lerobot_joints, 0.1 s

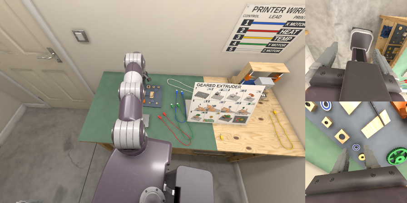R joints 79 80 -7 64 0 42 -54, 158 -706 898, 0 0 -100, 42 91 0, 40. L joints -7 18 20 115 0 28 7, 387 145 1072, 0 0 -100, 0 -100 0, 94. Torso joints 841. Base. Head -79 58. Camera -46 -71 1702, 10 -52 -85, -98 -18 0
{"right_j1.pos": 79.2, "right_j2.pos": 80.4, "right_j3.pos": -6.6, "right_j4.pos": 64.5, "right_j5.pos": -0.3, "right_j6.pos": 41.7, "right_j7.pos": -54.4, "right_grip.pos": 43, "left_j1.pos": -7.3, "left_j2.pos": 17.8, "left_j3.pos": 20.1, "left_j4.pos": 114.6, "left_j5.pos": 0.2, "left_j6.pos": 27.6, "left_j7.pos": 7.1, "left_grip.pos": 100, "t1.pos": 841.0, "forward.pos": 0.0, "left.pos": 0.0, "turn_left.pos": 0.0, "pan.pos": -79.4, "tilt.pos": 58.2}

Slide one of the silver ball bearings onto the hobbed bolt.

{"right_j1.pos": 79.3, "right_j2.pos": 82.1, "right_j3.pos": -6.3, "right_j4.pos": 63.2, "right_j5.pos": -0.3, "right_j6.pos": 40.8, "right_j7.pos": -54.4, "right_grip.pos": 36, "left_j1.pos": -7.3, "left_j2.pos": 17.8, "left_j3.pos": 20.1, "left_j4.pos": 114.6, "left_j5.pos": 0.2, "left_j6.pos": 27.6, "left_j7.pos": 7.2, "left_grip.pos": 100, "t1.pos": 841.0, "forward.pos": 0.0, "left.pos": -0.2, "turn_left.pos": 0.0, "pan.pos": -79.4, "tilt.pos": 58.2}
